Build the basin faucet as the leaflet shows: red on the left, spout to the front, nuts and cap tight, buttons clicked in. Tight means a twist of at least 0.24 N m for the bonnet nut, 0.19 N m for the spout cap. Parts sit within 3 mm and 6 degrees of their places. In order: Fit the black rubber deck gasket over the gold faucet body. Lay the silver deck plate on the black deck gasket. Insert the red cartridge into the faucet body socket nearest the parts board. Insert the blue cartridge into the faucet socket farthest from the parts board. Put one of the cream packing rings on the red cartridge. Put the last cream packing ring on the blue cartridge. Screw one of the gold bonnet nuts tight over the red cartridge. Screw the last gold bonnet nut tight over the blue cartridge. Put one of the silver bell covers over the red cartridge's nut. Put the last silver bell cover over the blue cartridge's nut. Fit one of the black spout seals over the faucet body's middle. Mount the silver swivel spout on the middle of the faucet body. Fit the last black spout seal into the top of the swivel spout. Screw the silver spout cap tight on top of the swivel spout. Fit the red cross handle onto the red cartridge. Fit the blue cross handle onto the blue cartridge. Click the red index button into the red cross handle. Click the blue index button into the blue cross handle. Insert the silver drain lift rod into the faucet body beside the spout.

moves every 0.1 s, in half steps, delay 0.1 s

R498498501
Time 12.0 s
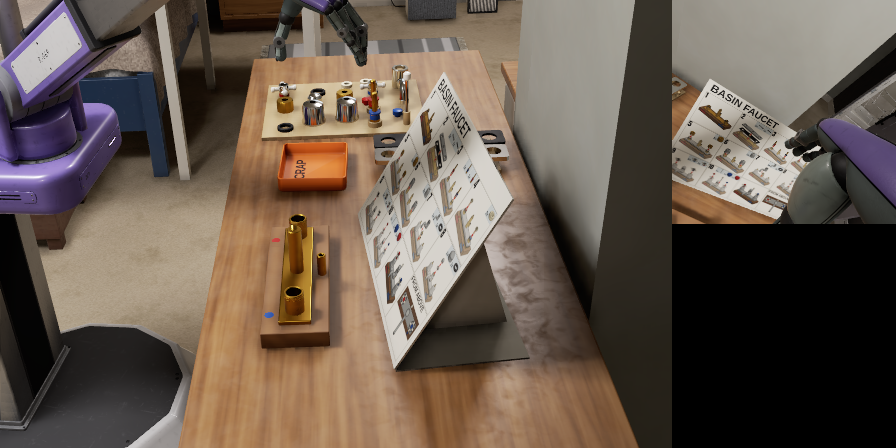C532 R490608539500600500599500489093t515490622i521603619m504605623r487605619l472601598e446572552

R501508516500506500500t500504500i500497501m500496500r500496500l500498501
R505522538500514500500t500507500i500494502m500493500r500493500l500495503
R510540566500524500500t500510500i500491503m500490500r500490500l500493504
R514552585500532500500t500510500i500490503m500489500r500490500l500493503
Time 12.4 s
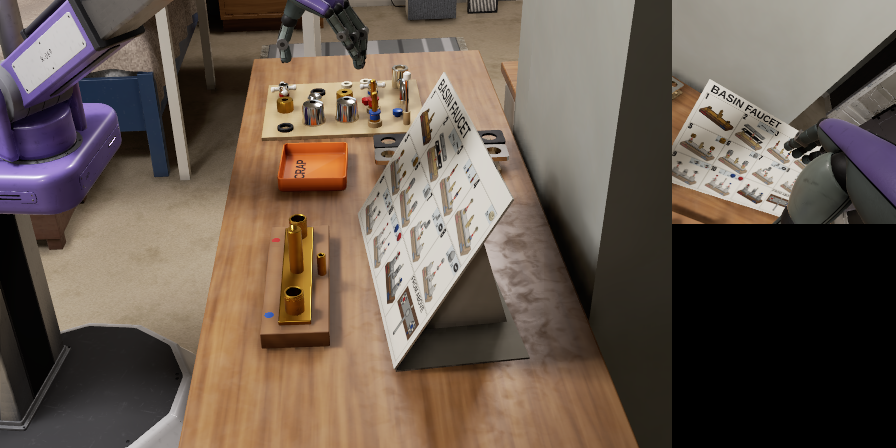C532 R491611544500600500599500483089t515496622i521599620m504600623r488600620l472598600e446574556

R515560598500536500500t500511500i500490502m500489500r500490500l501493503
R514560602500536500500t500505500i500498500m500499500r500495500
R516562601500536500500t501516499i500493501m500497500r500496500l500496502
R518560601500536500500t500499500i500497500m500497500r500499500l500502499
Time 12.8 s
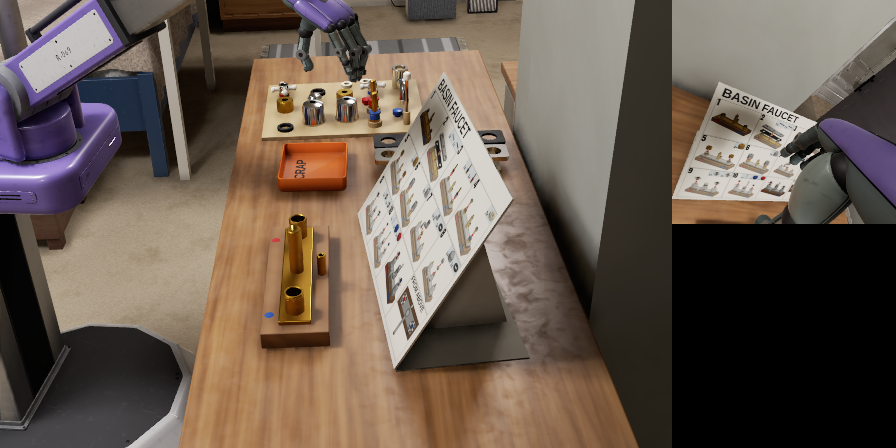C532 R494624564500600500591500459069t515506622i521590622m504591623r488589620l472590604e448585579

R520562600500536500500t500499500r500498500l500501500
R523560597500536500500t500505500i500494501m500497500l500498501
R527562596500536500500t501521497i499488500m500494499l500497501
R533562595500538500500t500498500i500502500m500499500
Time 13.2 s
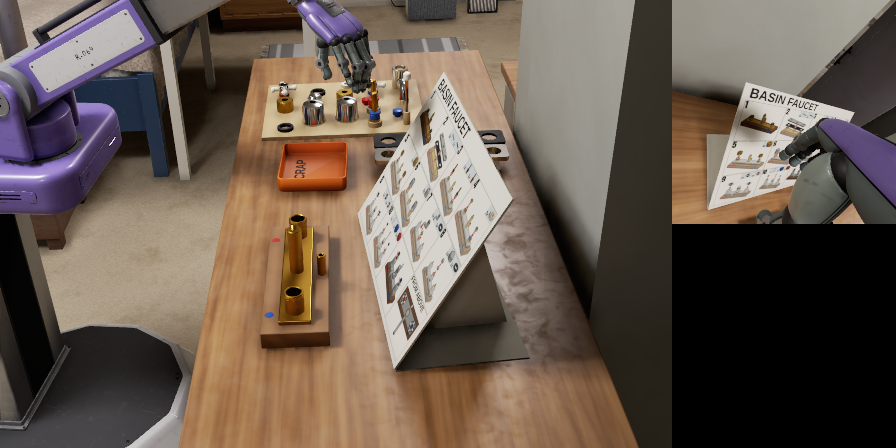C532 R499637584500600500578500437057t515513622i521583623m504586623r488587620l472589604e452596602

R537560593500538500500m500502500
R541560592500536500500
R544560589500536500500
R548560588500536500500
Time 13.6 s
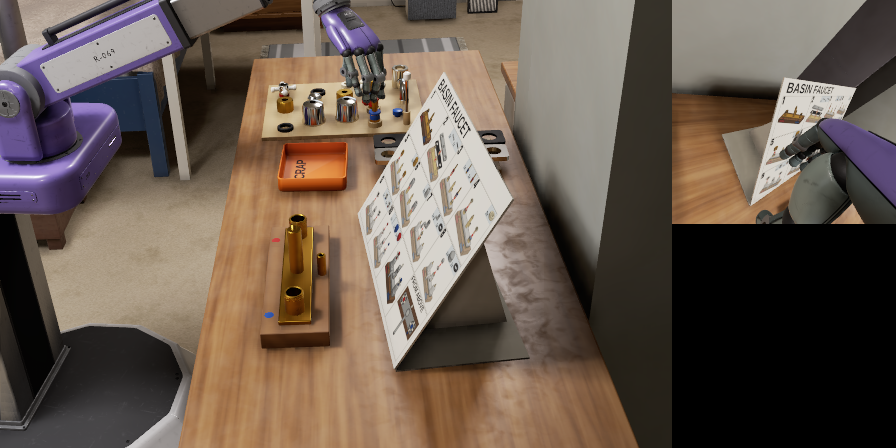C532 R506649603500600499559500419063t515509622i521587623m504587623r488587620l472588605e462607623

R551560585502536499500
R555558584502534499500
R557558584502534499500
R559558583500534500500
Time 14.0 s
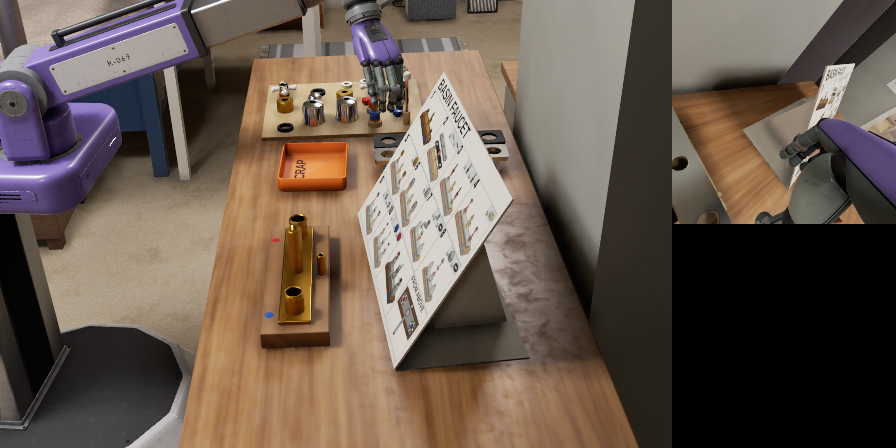C532 R517662620500600500537500407064t515508622i521587623m504587623r488587620l472588605e477617641

R558558581500536500500
R561558583500536500500
R554560574502532499500
R547566564502526499500
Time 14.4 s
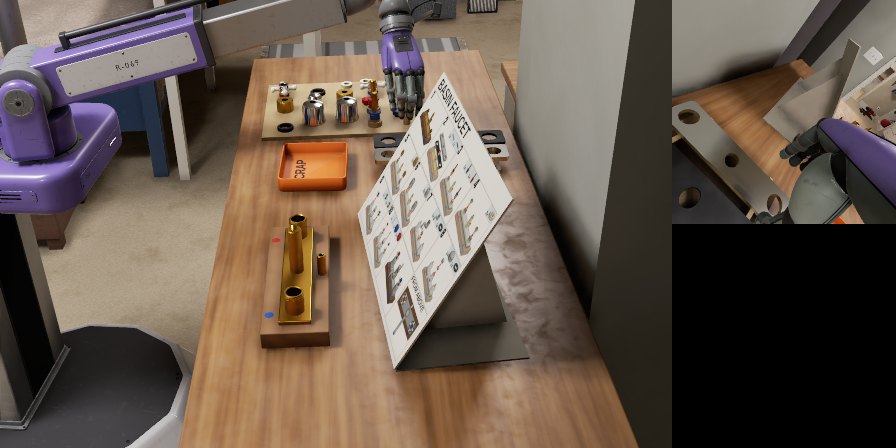C532 R530674637500600499512499401064t515508622i521587623m504587623r488587620l472588605e496627659

R531564543502518499500
R515554523502510499500
R502532506
hold
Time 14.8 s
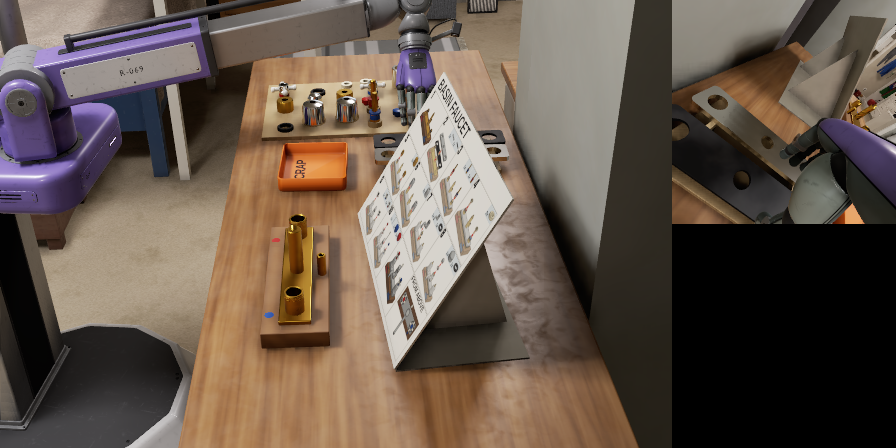C532 R535686645500600500501500400064t515508622i521587623m504587623r488587620l472588605e507638668

R499500498
hold
hold
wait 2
R495494497
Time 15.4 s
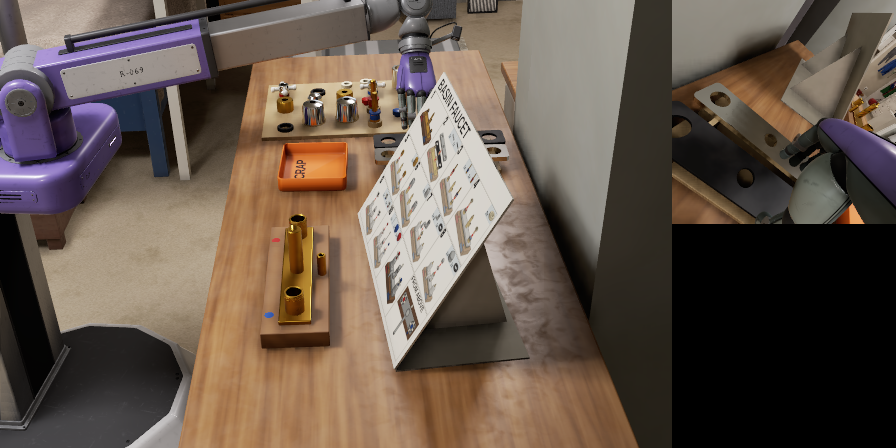C532 R536687645500600500501500400064t515508622i521587623m504587623r488587620l472588605e507639668

R495494495
hold
hold
hold
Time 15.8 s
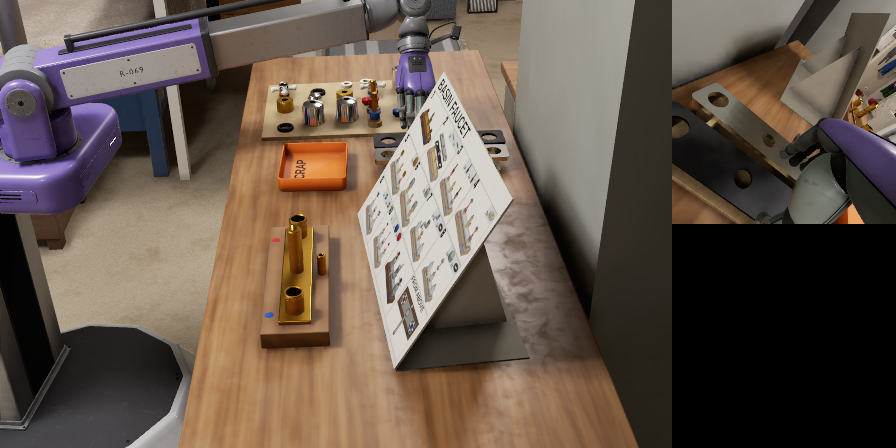C532 R535687645500600500501500400064t515508622i521587623m504587623r488587620l472588605e507639668

R498510509
R498524515
R497532513
R497530505
R499522502
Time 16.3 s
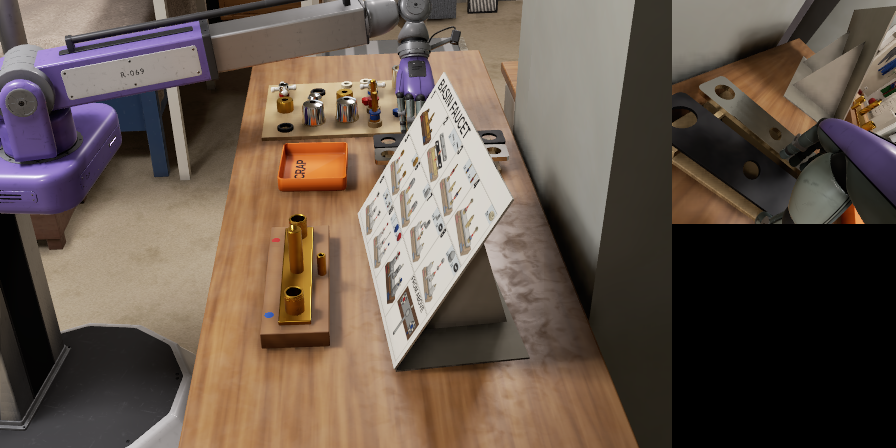C532 R535691647500600500501500400064t515508622i521587623m504587623r488587620l472588605e507643670

R499514502
R497510503
R497510503500500500500i500499500m500499500
Ri500498500
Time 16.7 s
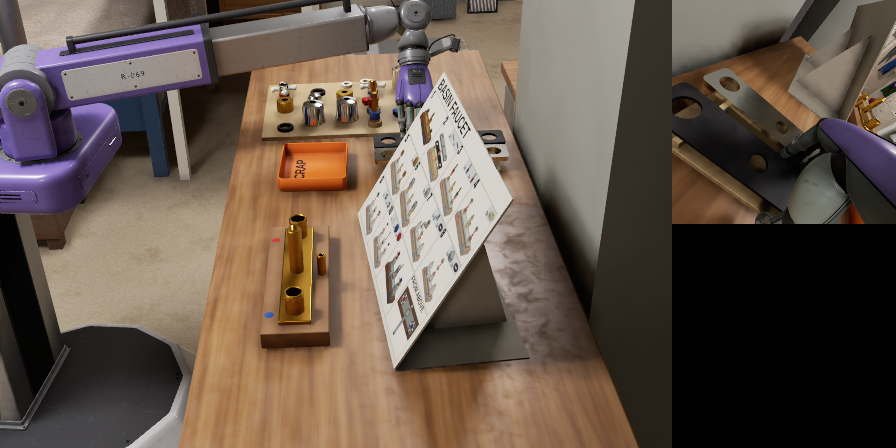C532 R535694648500600500501500400065t515508622i521588623m504588623r488587620l472588605e507646670

Ri500497500m500497500
R499504502i500496500
hold
hold
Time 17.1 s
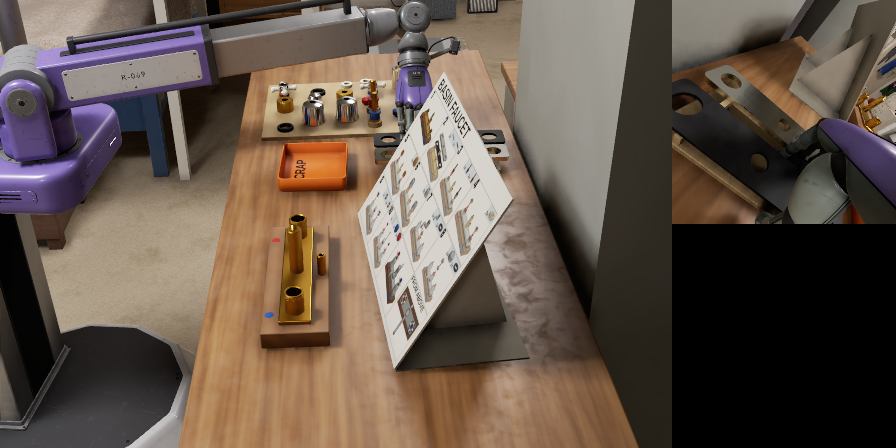C532 R535696648500600499501499400064t515508622i521587623m504587623r488587620l472588605e507647671

hold
Rt500501500i500496500m500498500r500499500l500499500
R498496499500502500500t500505500i500497500m500495500r500496500l500496501
Rm500495500l500497501
R498498499500500500500t500504500m500495500r500496500l501500500
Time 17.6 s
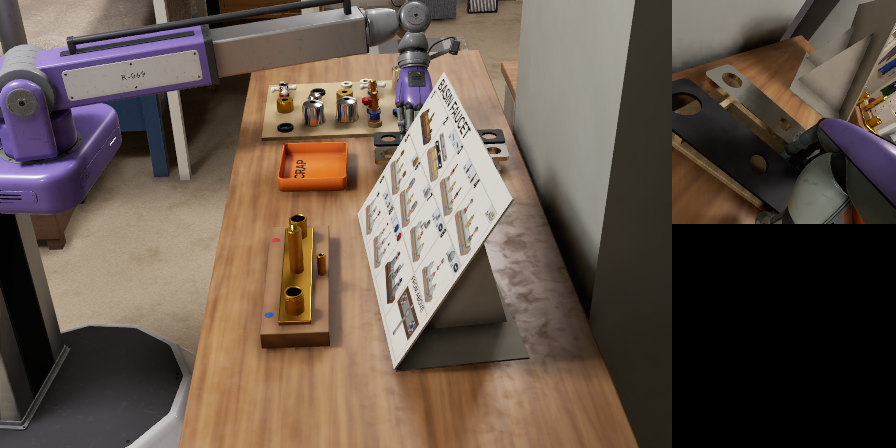C532 R535696648500600500500500400060t515509622i521584623m504584623r488586620l472586605e507647671

R498498499500498500500m500495500r500496500l500499500
Rm500501500r500496500l500497501
Rt500511498i500491500m500497499r500494500l500493502
Rt501525494i499484499m500493498l500493502
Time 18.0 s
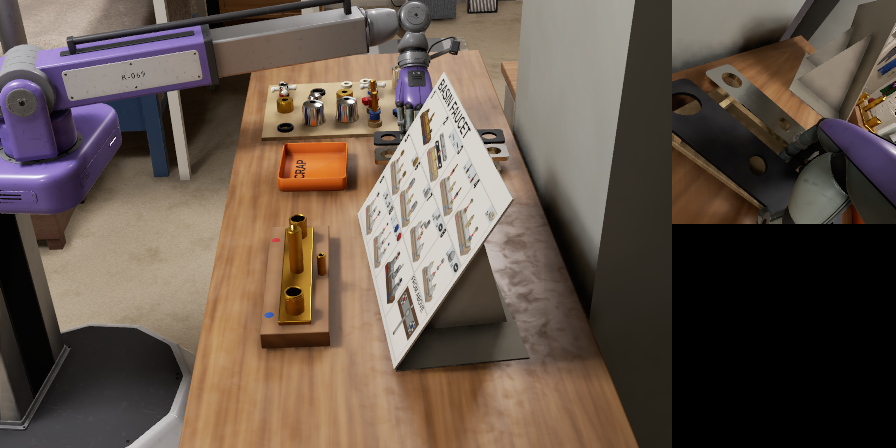C532 R535696648500600500501500400055t515512622i521583623m504581623r488581620l472584606e507647671

Rt503534490i499479498m500488498r500495499
Rr500494499
Rt502534489i500478497m500487498l500498500
Ri500478497
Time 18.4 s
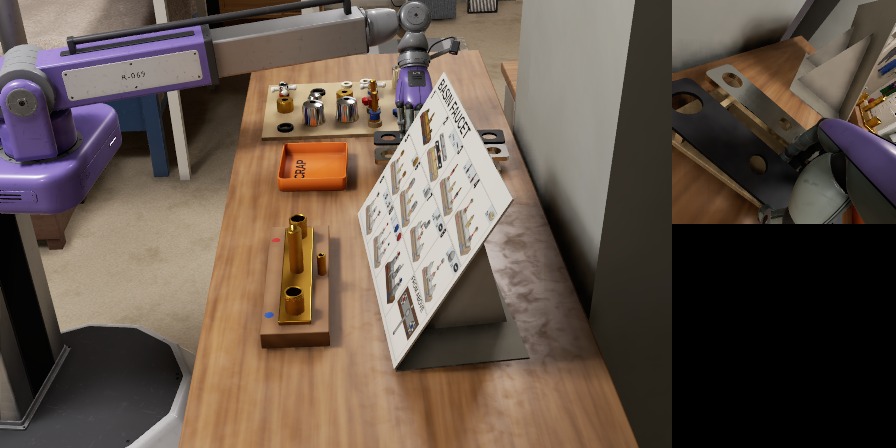C532 R535696648500600500501500400050t516515622i521580623m504580623r487579620l472577607e507647671

hold
R499494496
R499482496
R498466499
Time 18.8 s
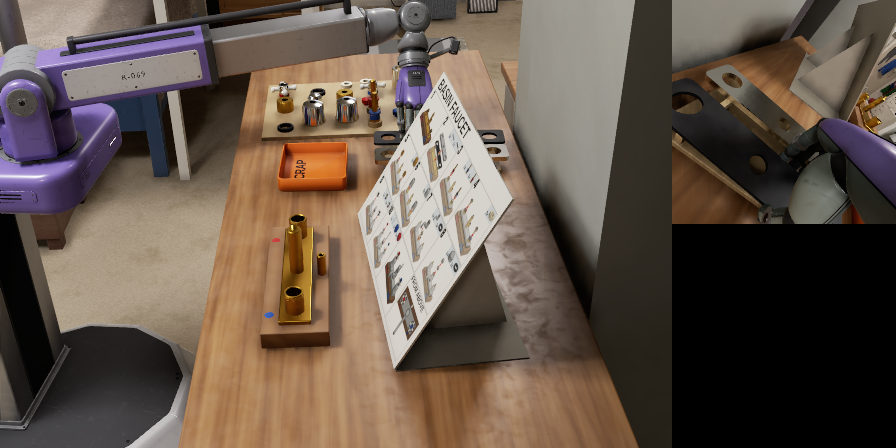C532 R535696648500600500501500400050t516515622i521580623m503580623r487579619l472576607e507647671

R498460499
R498464499
R498476499
R498488499
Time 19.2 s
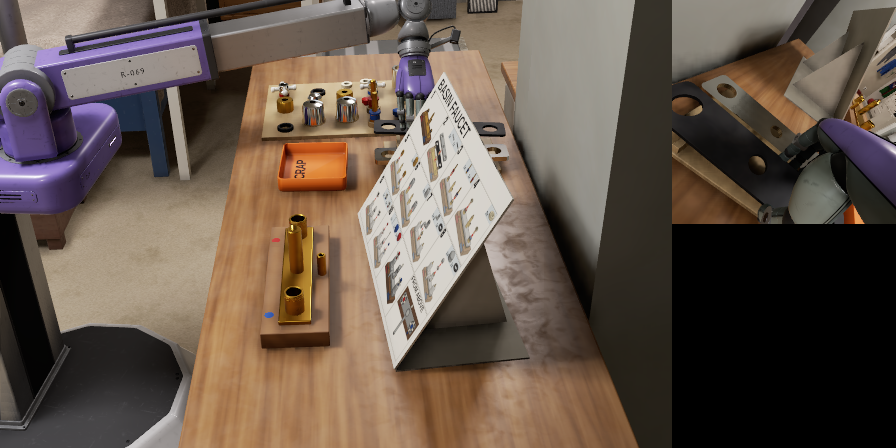C532 R535689648500600500501500400050t516515622i521580623m503580623r487579619l472576607e507641671

hold
hold
R498494499t500534489
R498484499e499486498
R498468499e499470498
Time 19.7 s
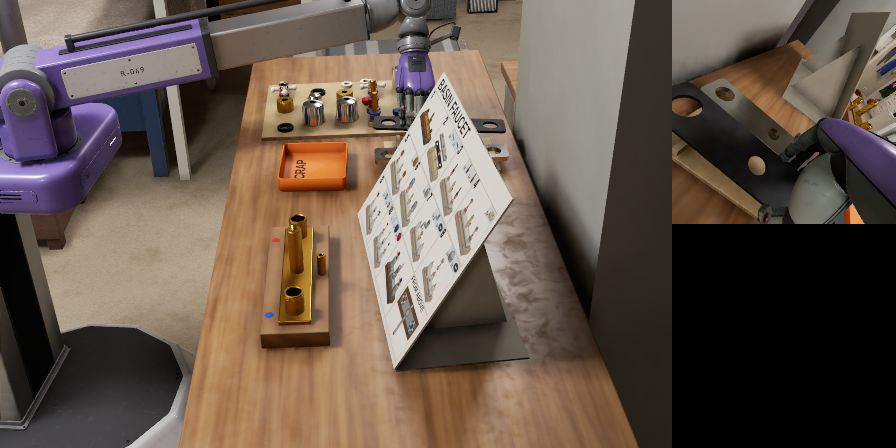C532 R535688648500600500501500400050t516515622i521580623m503580623r487579619l472576607e507640671

R498454499e499456498
R498444499e500448500
R498440499e500444500
R498444499e500446500
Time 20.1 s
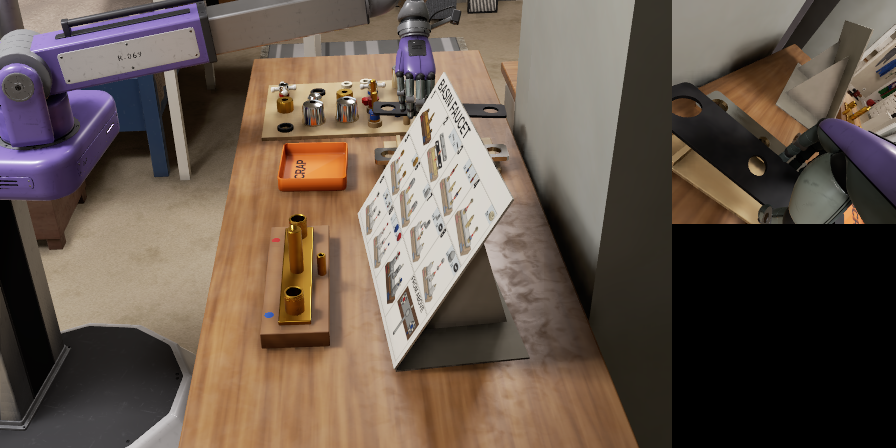C532 R535679648500600500501500400050t515515622i521580623m503580623r487579619l472576607e507632671

R497446497e499450498
R497456497e498458499
R498460499e499462498
R498460499e500462500
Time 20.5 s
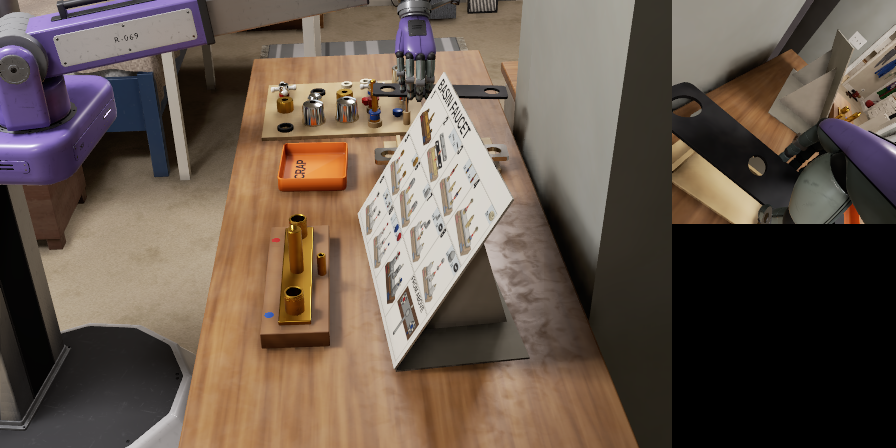C532 R535669648500600500501500400050t515515622i521580623m503580623r487579619l472576607e507622671

R498454499e500456500
R497452497e499454498
R498458499e498458499
R498472499e498472501
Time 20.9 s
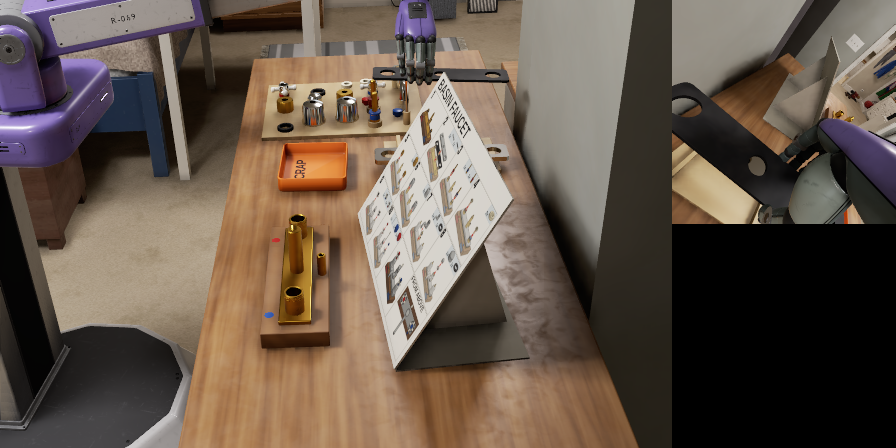C532 R535660648500600500501500400050t515515622i521580623m503580623r487579619l472576607e507614671

hold
hold
hold
hold
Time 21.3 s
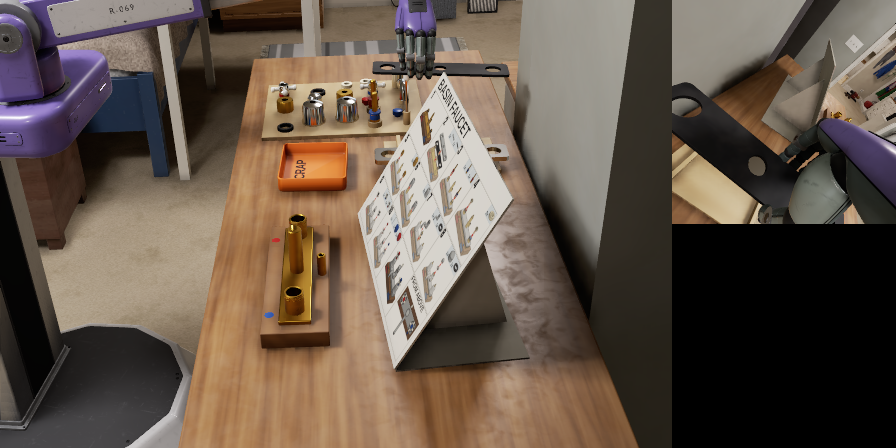C532 R535659648500600500501500400050t515515622i521580623m503580623r487579619l472576607e507611671

hold
R488484480502494499500
R476476461502486499500
R460480432501476498500
R448494413499468498500
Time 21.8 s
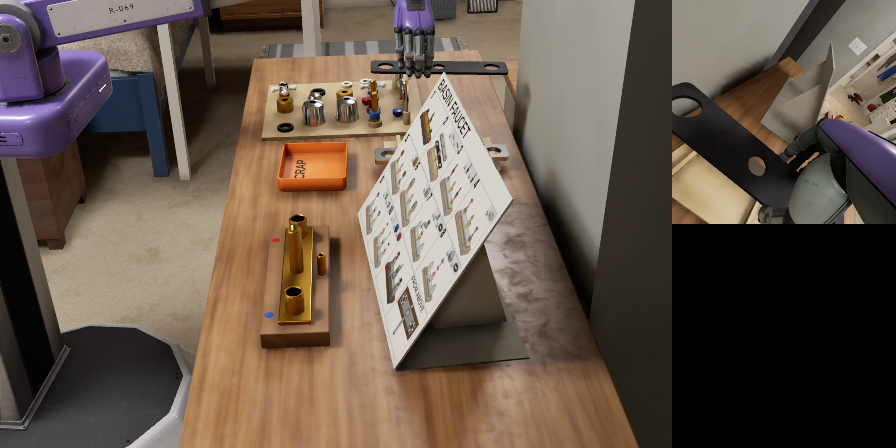C532 R533656645500600500505500400050t515515622i521580623m503580623r487579619l472576607e504609667

R441502400500462500500
R440502399500462500500t500535488m502488497
R441502400499462498500
R441502400501462498500
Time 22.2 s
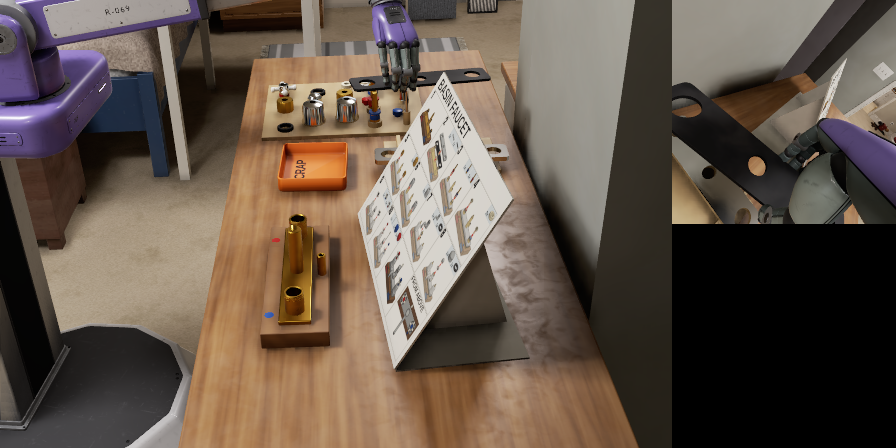C532 R523657627500600501529501404050t515515622i521580623m504580623r487579619l472576607e486609650

R441502400502462499500
R443502400500464500500
R444504397499464498500
R446504397499462498500
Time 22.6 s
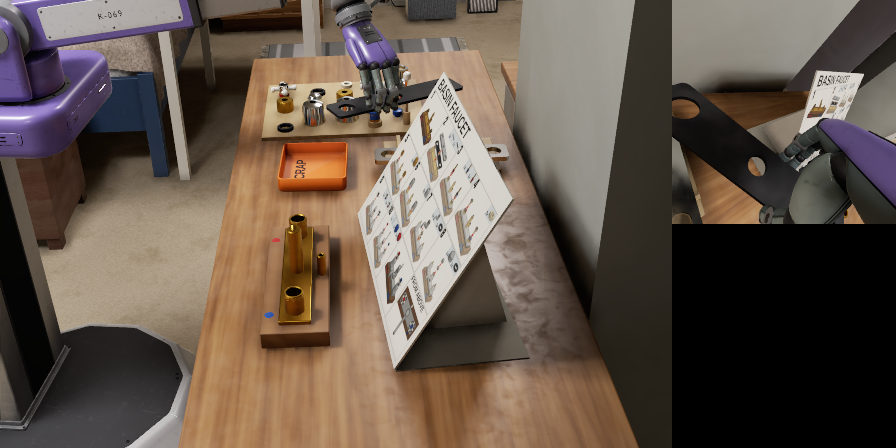C532 R512658607500600502554501416050t514515622i521580623m505580623r487580619l472576607e469610629

R446502397499462498500
R448502398499462498500
R450502396499462498500
R452504397500462500500
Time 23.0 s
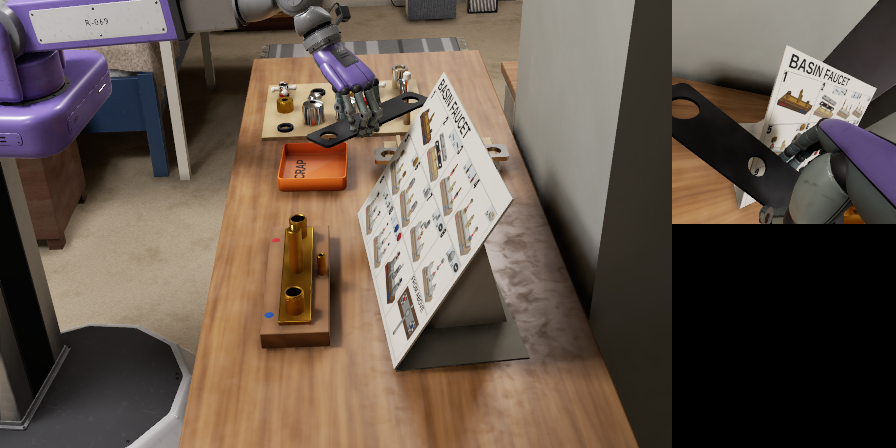C532 R501659586500600502574501433050t514515622i521580623m505580623r487580619l472576607e454611608

R454504397502462499500
R456504396501464498500
R458502396499464498500
R457502394499462498500t502534489m500487498r501494499
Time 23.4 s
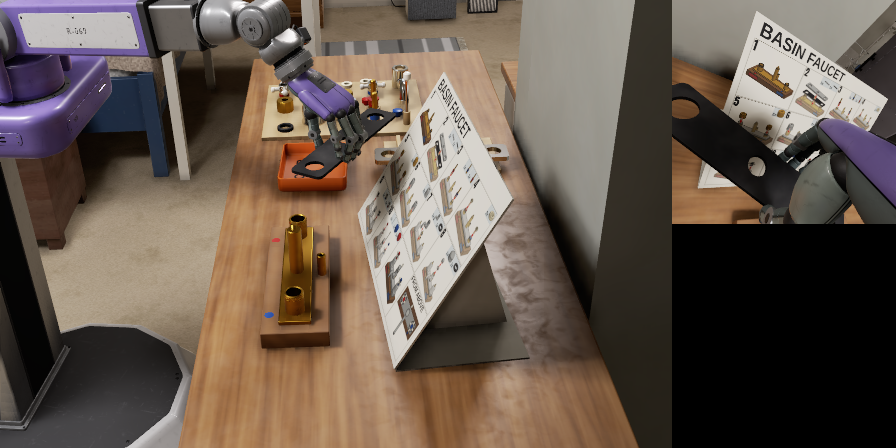C532 R492660566501600503589501455050t514515622i521580623m505580623r487580619l472576607e443613585

R459504393500462500500
R460504395500462500500
R462504396500462500500
R460504397499464498500
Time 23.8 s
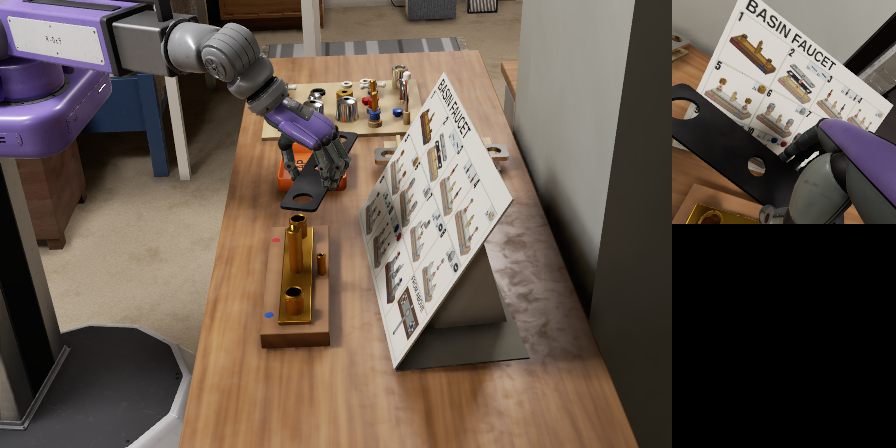C532 R484661544500600503598500480050t514515622i521580623m505580623r488580619l472576607e437613561

R465516406499466498500
R469528421500472500500
R482538451500482500500
R492536477500492500500t503534489m500487497
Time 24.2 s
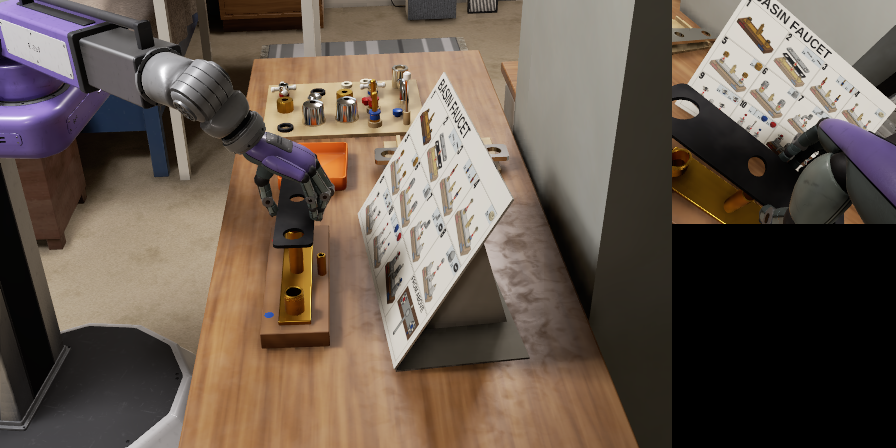C532 R477664525501600503600499504050t514515622i521580623m505580623r488580619l472576607e433616538

R497522497
R498506501
hold
hold
